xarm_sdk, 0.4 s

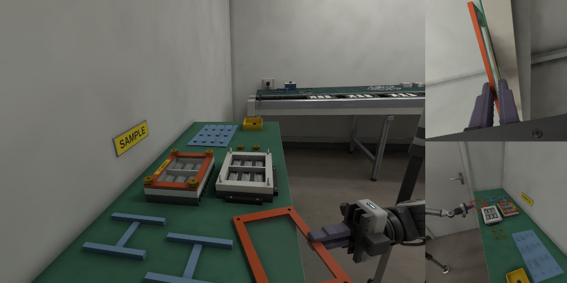R 686 251 7, 99 14 -3, -2 -1 -100, 9. Base. Camera 868 574 346, 0 -93 -36, -100 2 -6
arm.set_servo_cartesian([686.5, 251.5, 7.0, -91.5, -0.1, -82.0])
arm.set_gripper_position(66)
base.move(0.0, 0.0, 0.0)

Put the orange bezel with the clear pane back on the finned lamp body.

arm.set_servo_cartesian([686.6, 251.6, 13.3, -95.0, -0.4, -82.0])
arm.set_gripper_position(0)
base.move(0.1, 0.0, 0.0)
